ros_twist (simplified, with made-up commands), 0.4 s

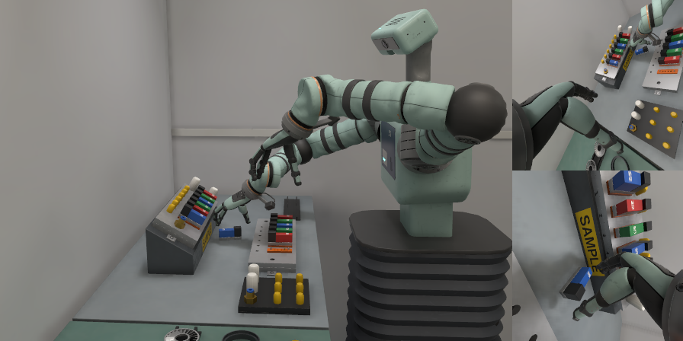R 515 -118 59, 10 -46 -88, 98 20 0, 80, tips 13 -7 104, 18 85 105, 4 86 105. L 371 297 298, 0 0 -100, -88 48 0, 81, tips 13 10 103, 18 -89 104, 3 -90 105. Base. Camera 344 1320 549, 7 -97 -22, -100 -7 0

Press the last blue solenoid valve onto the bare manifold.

right_twist: {linear: {x: 0.019, y: 0.004, z: -0.050}, angular: {x: -0.01, y: 0.00, z: 0.05}}
right_gripper: {position: 0.079}
right_thumb: {thumb_x: 0.000, thumb_y: 0.004, thumb_z: 0.000}
right_index: {index_x: 0.000, index_y: -0.004, index_z: 0.000}
right_middle: {middle_x: 0.000, middle_y: -0.004, middle_z: 0.000}
left_twist: {linear: {x: -0.001, y: 0.000, z: 0.000}, angular: {x: 0.00, y: 0.00, z: 0.00}}
left_gripper: {position: 0.081}
left_thumb: {thumb_x: 0.000, thumb_y: 0.000, thumb_z: 0.000}
left_index: {index_x: 0.000, index_y: 0.000, index_z: 0.000}
left_middle: {middle_x: 0.000, middle_y: 0.000, middle_z: 0.000}
cmd_vel: {linear: {x: 0.000, y: 0.000}, angular: {z: 0.000}}
